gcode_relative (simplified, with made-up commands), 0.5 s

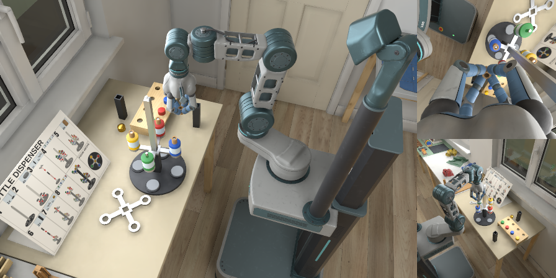R 457 14 355, 0 0 -100, 95 -31 0, 11, tips 0 -14 155, 15 0 156, 0 16 156, -15 0 156. Base. Camera 136 819 1281, 16 -60 -78, -96 -29 2

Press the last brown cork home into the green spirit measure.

G91 G1 X25.2 Y91.5 Z51.0 A0.1 B-0.2 C-8.2 S0.0
